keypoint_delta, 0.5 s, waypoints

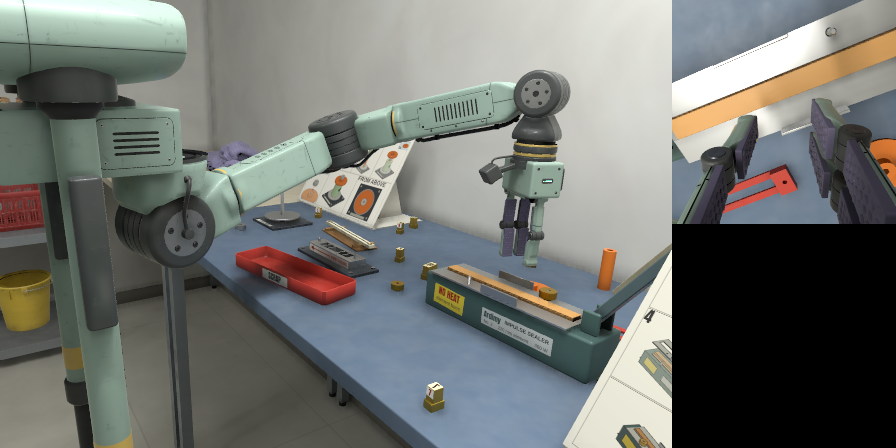R 308 254 789, -1 100 -1, -20 1 98, 39. Base. Camera 1246, 1 27 96, 100 -2 0

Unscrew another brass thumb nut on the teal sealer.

R535530466478500505526500495 B500500500
